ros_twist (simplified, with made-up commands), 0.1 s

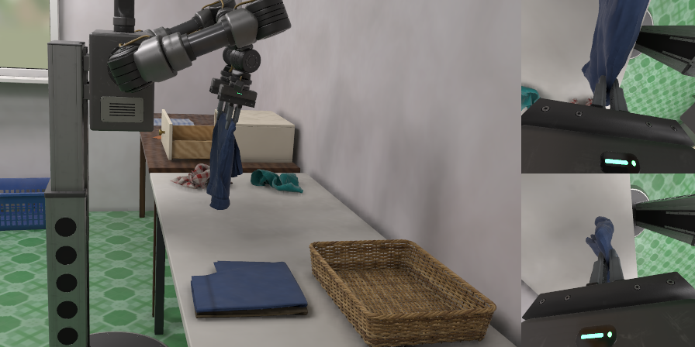R 371 -86 351, -17 0 -99, -99 0 17, 7. L 372 87 352, -17 0 -99, -99 0 17, 8. Base. Camera 34 -1882 666, 23 94 -24, 97 -22 6

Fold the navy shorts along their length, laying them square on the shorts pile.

right_twist: {linear: {x: 0.000, y: 0.000, z: 0.000}, angular: {x: 0.00, y: 0.00, z: 0.00}}
right_gripper: {position: 0.004}
left_twist: {linear: {x: 0.004, y: -0.003, z: 0.004}, angular: {x: 0.00, y: 0.00, z: 0.00}}
left_gripper: {position: 0.005}
cmd_vel: {linear: {x: 0.000, y: 0.000}, angular: {z: -0.33}}
